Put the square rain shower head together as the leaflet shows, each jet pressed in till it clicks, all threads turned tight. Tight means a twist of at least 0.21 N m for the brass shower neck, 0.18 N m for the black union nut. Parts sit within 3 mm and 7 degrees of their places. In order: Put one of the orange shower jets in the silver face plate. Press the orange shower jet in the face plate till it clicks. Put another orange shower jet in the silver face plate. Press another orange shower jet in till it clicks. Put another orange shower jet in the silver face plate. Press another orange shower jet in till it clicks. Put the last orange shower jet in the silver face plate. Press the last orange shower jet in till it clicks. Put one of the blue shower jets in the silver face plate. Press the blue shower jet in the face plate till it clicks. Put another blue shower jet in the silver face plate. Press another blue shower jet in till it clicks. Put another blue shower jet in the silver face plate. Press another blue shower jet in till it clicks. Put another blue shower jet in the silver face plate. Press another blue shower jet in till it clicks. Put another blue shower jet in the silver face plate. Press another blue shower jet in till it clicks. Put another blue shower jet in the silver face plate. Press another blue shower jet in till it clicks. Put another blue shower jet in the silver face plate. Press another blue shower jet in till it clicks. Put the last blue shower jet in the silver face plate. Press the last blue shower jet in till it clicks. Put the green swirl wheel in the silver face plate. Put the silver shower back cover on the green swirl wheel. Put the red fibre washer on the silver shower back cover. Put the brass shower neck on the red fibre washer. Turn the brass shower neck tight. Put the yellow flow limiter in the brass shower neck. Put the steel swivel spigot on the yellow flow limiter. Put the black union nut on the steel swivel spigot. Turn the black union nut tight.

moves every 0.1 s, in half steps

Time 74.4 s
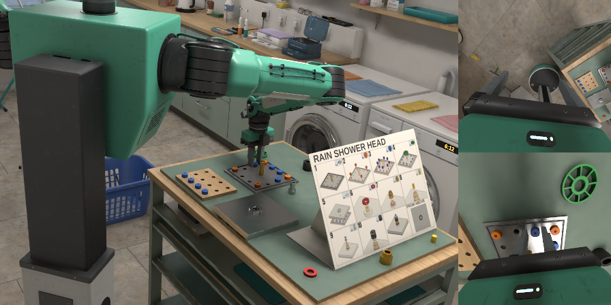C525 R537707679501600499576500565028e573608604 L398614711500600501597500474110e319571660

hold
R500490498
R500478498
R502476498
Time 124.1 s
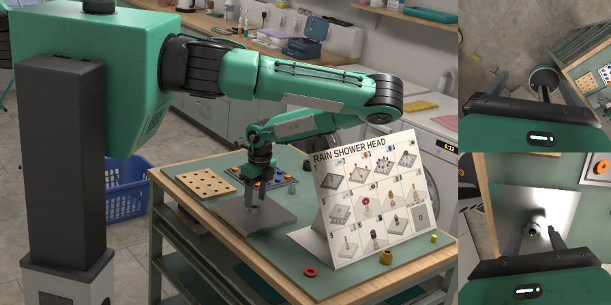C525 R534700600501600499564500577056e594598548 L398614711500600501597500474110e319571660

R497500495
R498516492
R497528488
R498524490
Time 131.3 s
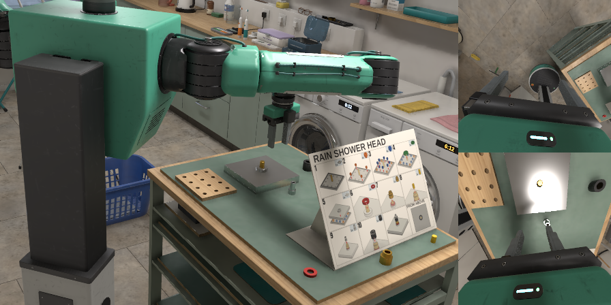C525 R550670640501600500577500563048e594588559 L398614711500600501597500474110e319571660

R530436415500522500500
R530434413500522500500
R530434413498520500500
R532436413498520500500
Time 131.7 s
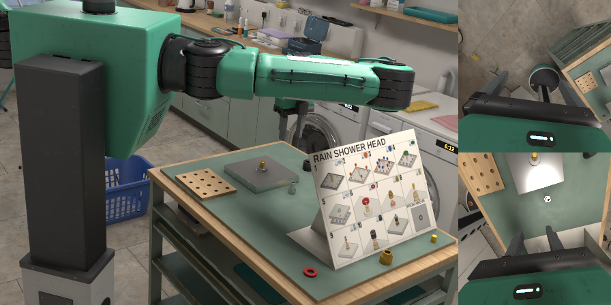C525 R557655620500600500587500549048e594587535 L398614711500600501597500474110e319571660

R531438411498522500500
R531440411500522500500
R533444409500522500500e466522397
R532448407498524500500e463528400
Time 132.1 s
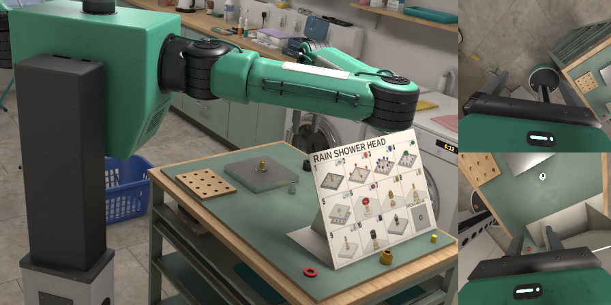C525 R564642601500600500594500534048e588590511 L398614711500600501597500474110e319571660

R534454404498524500500e456530405
R535462402498526498500e450530405
R534474398498526500500e440526407
R534486398498528500500e433502404
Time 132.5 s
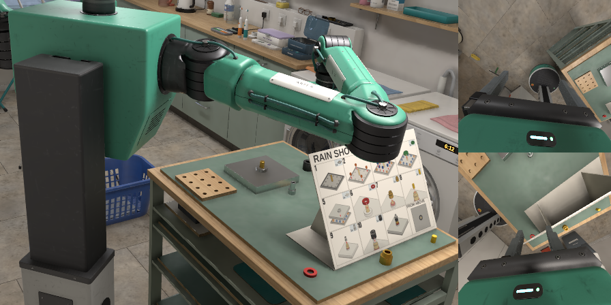C525 R572634581500600500599500516048e576597489 L398614711500600501597500474110e319571660

R532504396500530500500e423474403
R528522395500532498500e415474406
R521540403500534498500e414492417
R515556411500534500500e417504433
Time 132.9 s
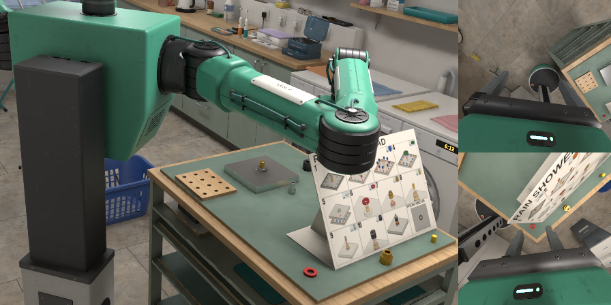C525 R578639559500600500600500493048e558594469 L398614711500600501597500474110e320572660

R506572419500536500500e422506444
R500582426498536500500e430508452
R490588437500536500500e436510463
R481592445500536500500e448492471
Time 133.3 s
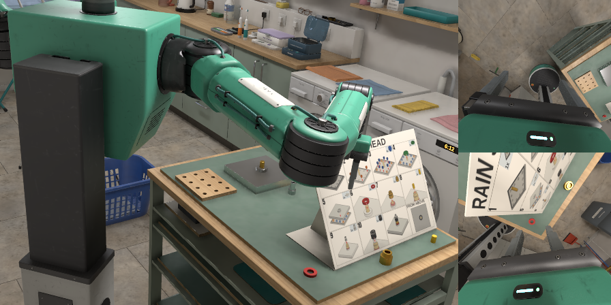C525 R578656544499600499594500467048e542595458 L398614711500600501597500474110e320571660

R474594450500536498500e467460481
R470594458500538498500e492432494
R468594466500538500500e516432507
R470590474500538500500e535444519
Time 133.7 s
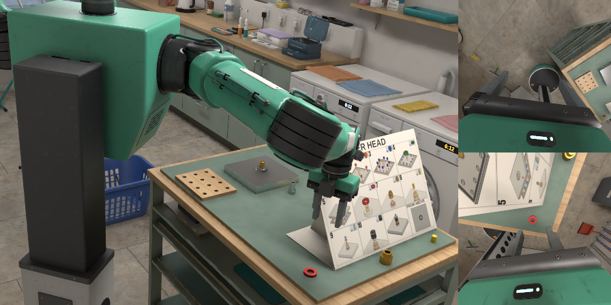C525 R572676535500600499582500443048e540584456 L397614711500600501597500474110e320571660

R473590481500538500500e555458533
R477588489500538500500e567476542
R484584493500536500500e563504541
R489576498500530500500
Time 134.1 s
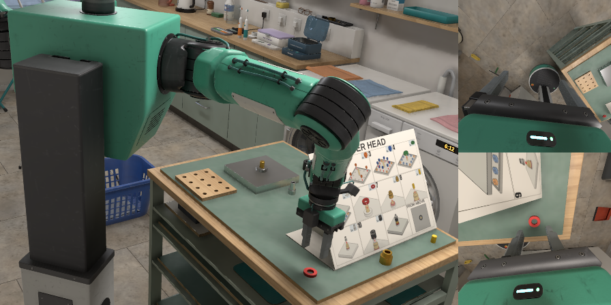C525 R568696532500600499563499423048e552580464 L398614711500600501597500474110e320571660

R494562499500518500500
R496544499
R495522497
R498506498
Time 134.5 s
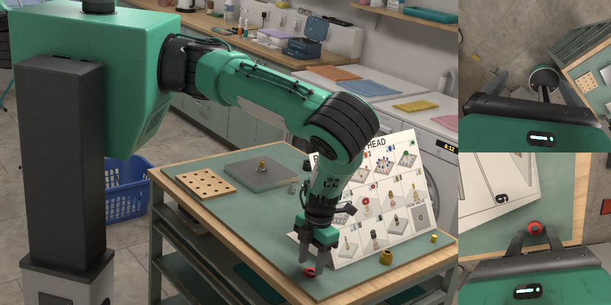C525 R567706532500600499557499418048e556586467 L398614711500600501597500474110e320571660

hold
hold
R500510498502500500500
R502522498
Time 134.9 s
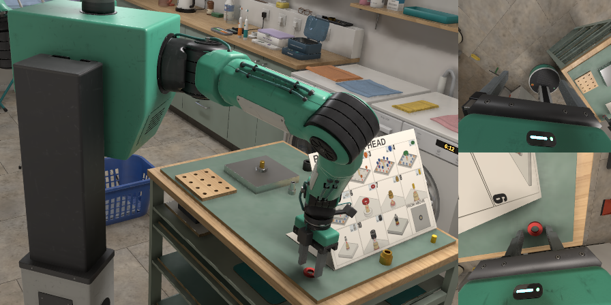C525 R567708532500600499557500418048e556587467 L398614711500600501597500474110e320571660

R502520498
R500508498
hold
hold
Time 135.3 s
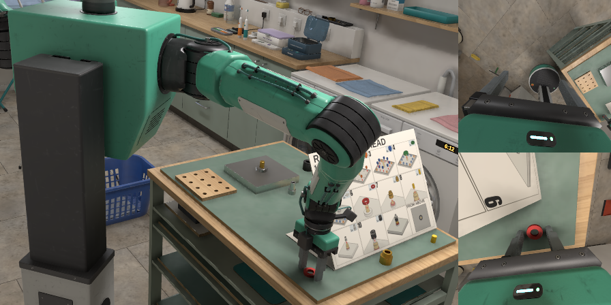C525 R567710532500600499557500418048e557588468 L398614711500600501597500474110e320571660

R498500498500500500480
R500500498
hold
hold
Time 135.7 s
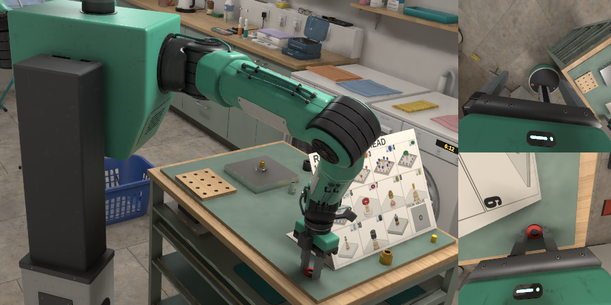C525 R567710532500600499557500418033e557588468 L398614711500600501597500474110e320571660

R498494498
R498486498500500500494
R500468498
R499444494e476468483
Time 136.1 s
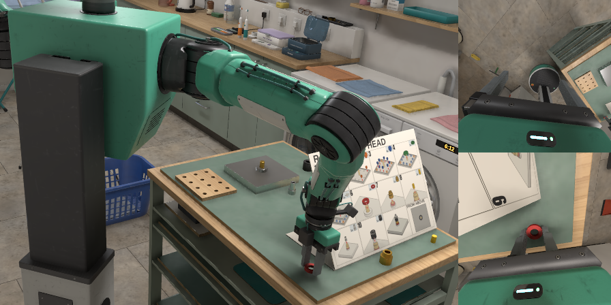C525 R567707532500600499557500418033e556586467 L398614711500600501597500474110e320571660

R500420490500504500500e474436483
R501402487500506500500e473412490
R511392493500508500500
R521392503500512500500
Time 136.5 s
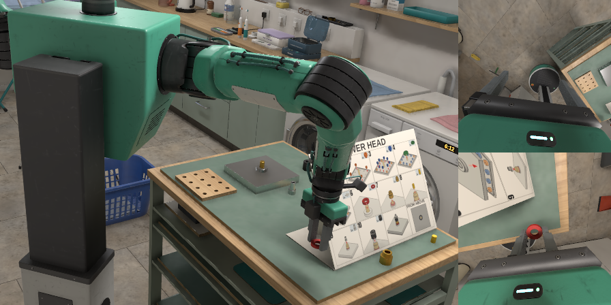C525 R569687530500600499554499416033e550571464 L398614711500600501597500474110e320572660

R528394516500516500500e467456489
R535398527500520500500e477472491
R533400536500520500500e492480500
R529402545502522500500e504486507
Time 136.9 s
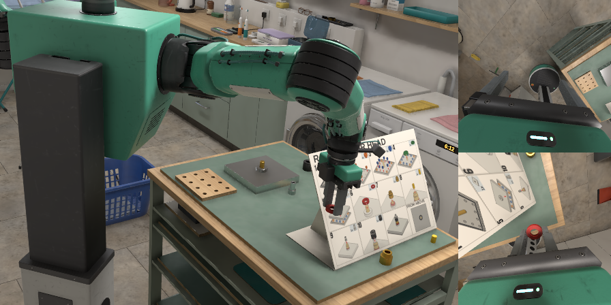C525 R576663537500600499541499409033e544563462 L398614711500600501597500474110e320571660

R523406554502522500500e515492513
R516408562500522500500e529498520
R505414569500522500500e539498528
R499420576500524500500e551502534
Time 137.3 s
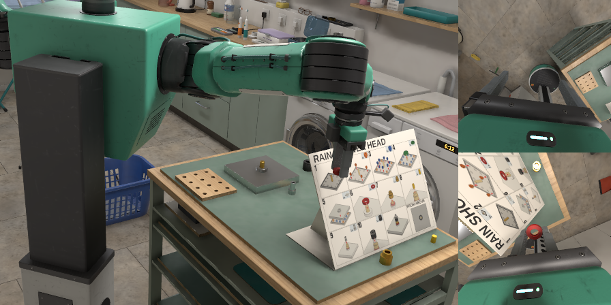C525 R579644551500600499525499403033e549561466 L398614711500600501597500474110e320571660

R490430584500524500500e564508545
R482442592500524500500e574514557
R473458598502524500500e581520570
R468476604502524500500
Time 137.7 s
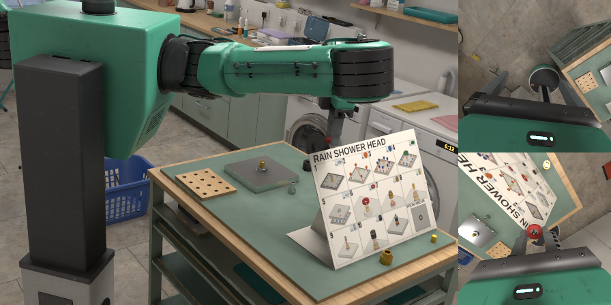C525 R575634571501600499508499400033e563564477 L398614711500600501597500474110e320571660

R464494604502522502500
R464510603500522502500
R463524599500520500500
R462536597502520500500
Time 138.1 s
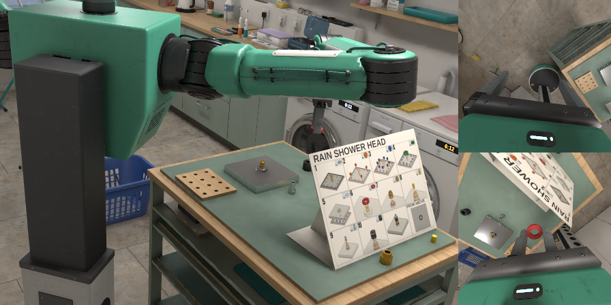C525 R568637593500600499492499400033e581571498 L398614711500600501597500474110e319571660

R462544595502520500500
R463548590502520500500
R463552588502518500500
R464554586500518500500
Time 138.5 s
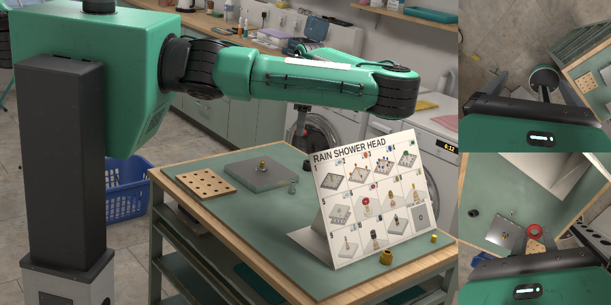C525 R561647610500600500480500402033e592585522 L398614711500600501597500474110e319571660

R466558586500518500500
R466560586502518500500
R466560584502516500500e499564603
R466560584502516500500
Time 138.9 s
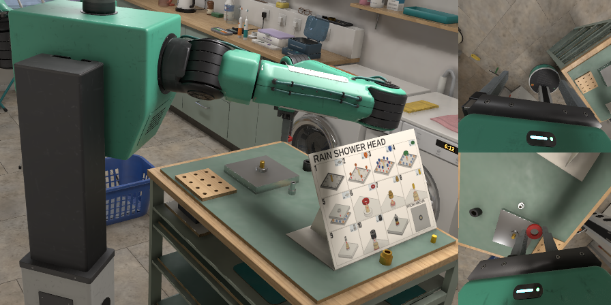C525 R554660629500600500467499405032e594601544 L398614711500600501597500474110e319571660

R468560583502516498500
R467562581500518500500
R467562581500518500500
R468564583502518500500
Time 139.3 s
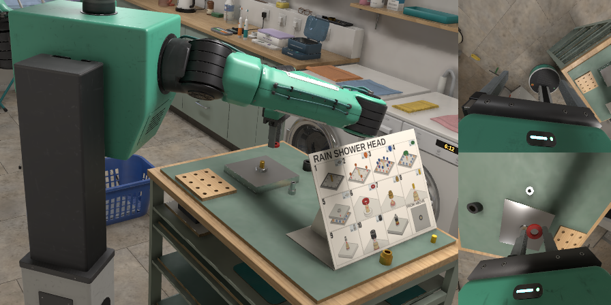C525 R547675649500600499454499411032e589613564 L398614711500600501597500474110e319571660

R469564579502516500500
R473564572502516500500
R479560552502512500500
R488550527
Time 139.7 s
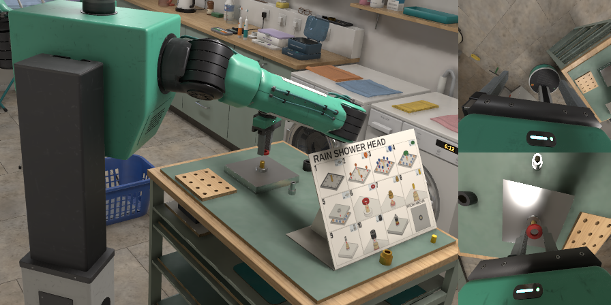C525 R541689663500600499445500416032e582623578 L398614711500600501597500474110e319571660

R497532507
R502514498
R502502498
hold
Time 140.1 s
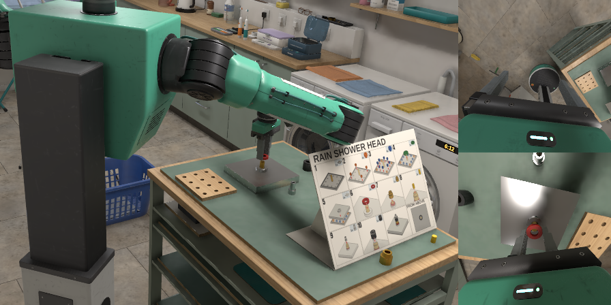C525 R541692663500600500446500416032e581625579 L398614711500600501597500474110e319571660

hold
Re502486510
Re505470515
Re508462517
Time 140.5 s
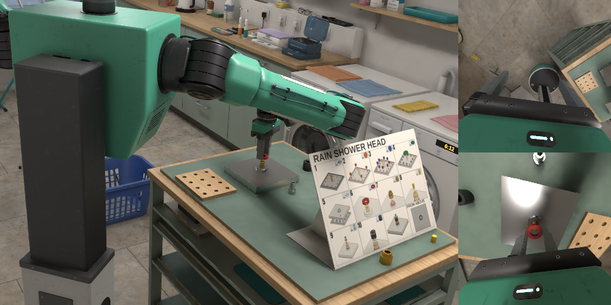C525 R542692663500600500446500416032e582622580 L398614711500600501597500474110e319571660

Re506464517
Re506462517
hold
Re500486510
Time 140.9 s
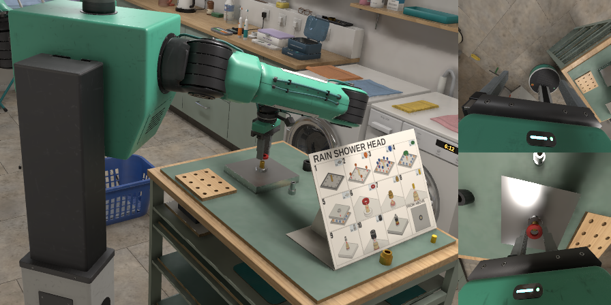C525 R542692663500600500446500416032e583615582 L398614711500600501597500474110e319571660

hold
hold
hold
R497510497
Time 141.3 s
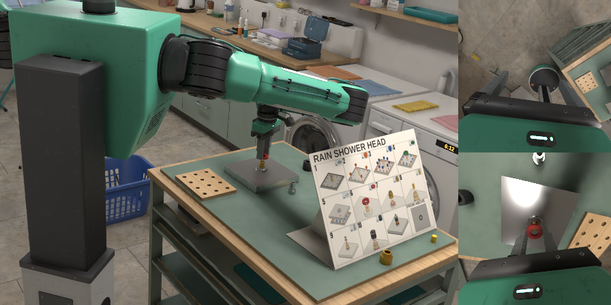C525 R542692663500600500446500416032e583614583 L398614711500600501597500474110e319571660

R497520495500498498500
R497518495498484498500
R498510498500468500500
R498506498500462500500
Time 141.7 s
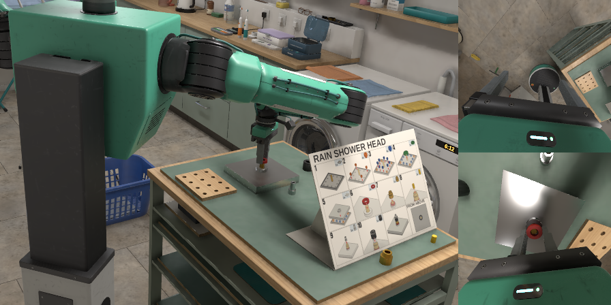C525 R541696663501600500459500409032e583615583 L398614711500600501597500474110e319571660

R499506496500464500500
R499504496500476500500
R499502496
hold
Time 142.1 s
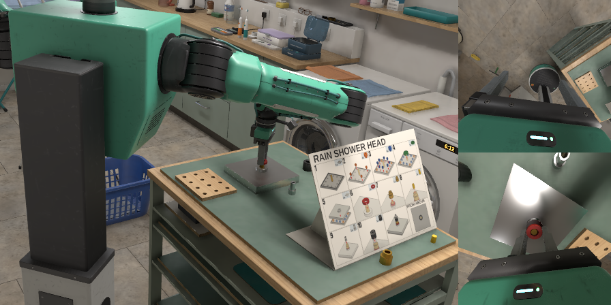C525 R541697663501600500472500404032e583615584 L398614711500600501597500474110e319571660

hold
R499514496
R499526496
R499522496
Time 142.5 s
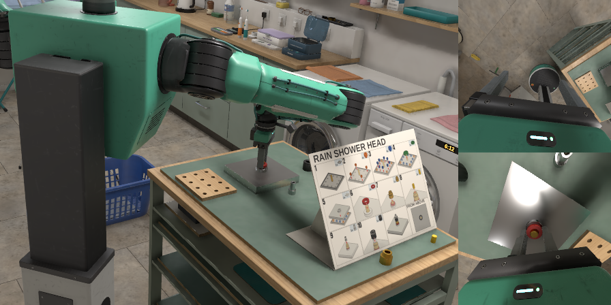C525 R541700663501600500472500404032e582617584 L398614711500600501597500474110e319571660

hold
hold
hold
R499500496498500500516
hold
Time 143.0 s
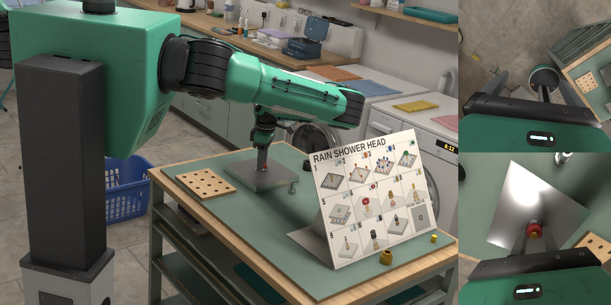C525 R541701663500600499472499404045e582617584 L398614711500600501597500474110e319571660

R499500496500500500500
hold
R500486498
R500464498
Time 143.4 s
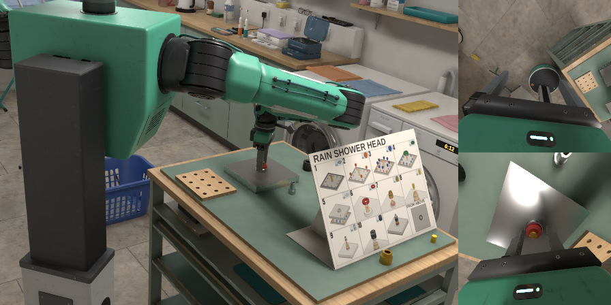C525 R541699663501600499472499404048e582617584 L398614711500600501597500474110e319571660

R504440491500502500500
R513424477500504500500
R528418459500508500500
R541424437500510500500
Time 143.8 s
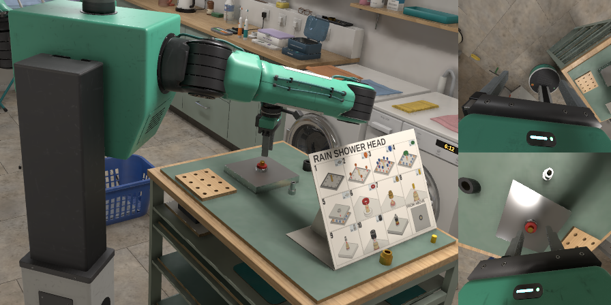C525 R545684657501600499468500405048e586611578 L397614711500600501597500474110e319571660

R549428425500512500497e533454421
R552430423500514500500e529452418
R552428423500514500500
R550430423498514500500
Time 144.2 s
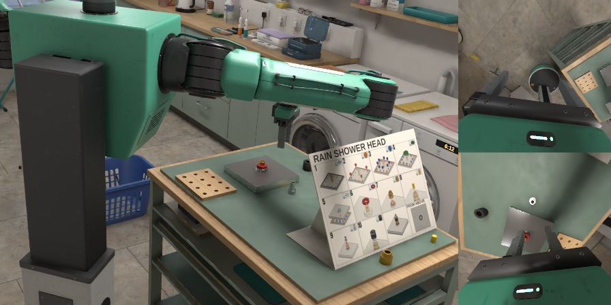C525 R556669641501600500459500409045e593601559 L398614711500600501597500474110e319571660

R551430425498514500500
R550432423500514500500
R552432423500514500500
R552432421498514500500
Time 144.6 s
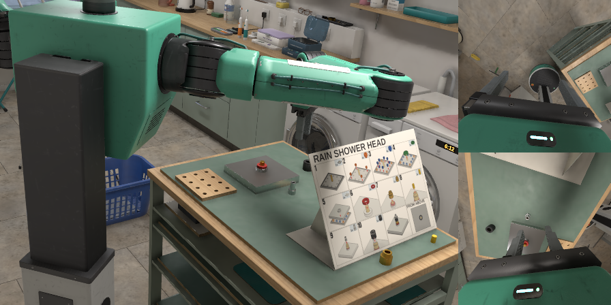C525 R567654625501600500450500414045e594592538 L398614711500600501597500474110e319571660

R552434421498514500500
R552436421500514500500
R554438420500514500500
R555442416500514500500
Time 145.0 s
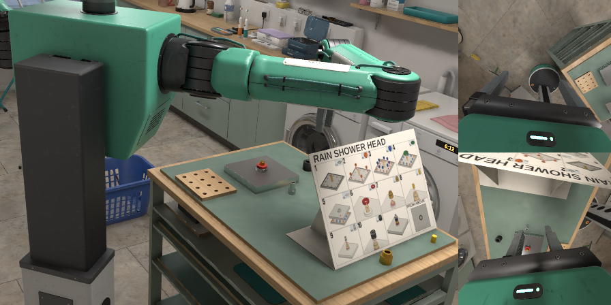C525 R579641608500600500441500419045e590585518 L398614711500600501597500474110e319571660

R556448413500514500500e470486412
R558458411498514500500e466486422
R562474410498516500500e464488422
R561496408500516498500e458484425
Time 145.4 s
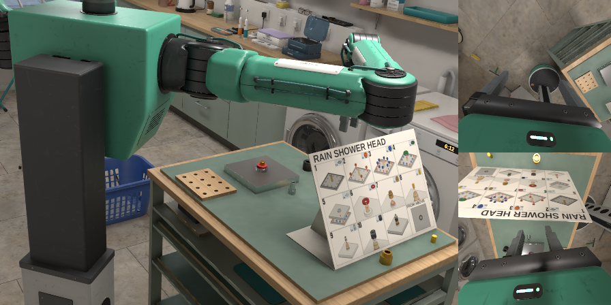C525 R592634589500600500432500426045e583582499 L398614711500600501597500474110e319571660

R560520411500514498500
R553548416498512500500
R548566430500512500500
R541582437500510498500e480492474
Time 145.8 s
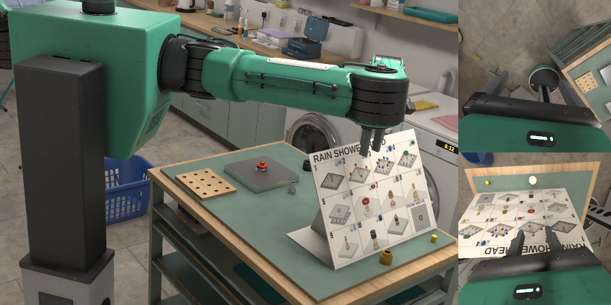C525 R603645573500600499426499433045e574578486 L398614711500600501597500474110e319571660

R537590445500510498500e488500484
R533594447500508500500e494498493
R530594450500508500500
R528596453500508498500e506506507
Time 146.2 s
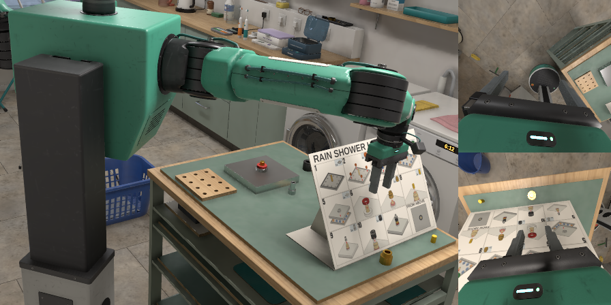C525 R611666562500600499422499438045e572577484 L398614711500600501597500474110e320572660

R529598455502508498500e508512508
R527598457502508500500e514514515
R525598457500508500500
R522596462500506498500
